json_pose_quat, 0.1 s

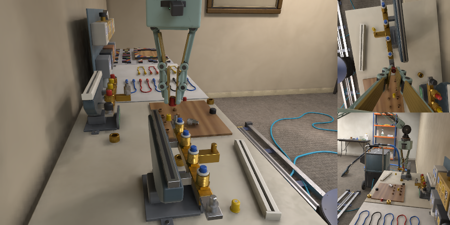R 1013 80 182, 1 0 -100, 96 -27 1, 15. Base. Camera 1117 659 379, -15 -91 -39, -99 16 1
{"arm": {"position": [1.013, 0.080, 0.182], "rotation": [0.002, 0.795, 0.606, 0.002], "gripper": 0.015}, "base": [0.000, 0.000, 0.000]}

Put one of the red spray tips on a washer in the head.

{"arm": {"position": [1.009, 0.114, 0.192], "rotation": [0.000, 0.869, 0.495, -0.002], "gripper": 0.013}}
